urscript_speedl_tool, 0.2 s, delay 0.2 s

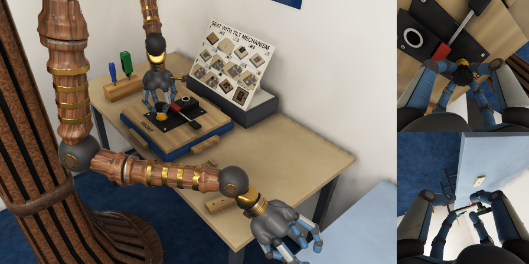R 267 830 512, 68 67 -30, 71 -70 3, 53, tips 0 -37 179, 36 0 179, 0 36 179, -37 0 179. L -176 833 1224, -1 100 -1, 55 0 -83, 46, tips 0 32 177, 32 0 178, 0 -34 179, -33 0 178. Base. Camera 1772, -1 62 78, 100 2 0

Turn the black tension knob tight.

speedl(in_tool([0.000, 0.000, 0.000, 0.00, 0.00, 0.00]), a=5) # right
rq_move(185) # right
set_thumb([0.000, 0.000, 0.000]) # right
set_index([0.000, 0.000, 0.000]) # right
set_middle([0.000, 0.000, 0.000]) # right
set_ring([0.000, 0.000, 0.000]) # right
speedl(in_tool([0.000, 0.000, 0.000, 0.00, 0.00, 0.00]), a=5) # left
rq_move(190) # left
set_thumb([0.000, 0.026, 0.007]) # left
set_index([0.035, 0.000, 0.010]) # left
set_middle([0.000, -0.040, 0.012]) # left
set_ring([-0.035, 0.000, 0.011]) # left
set_base([0.000, 0.000, 0.00])
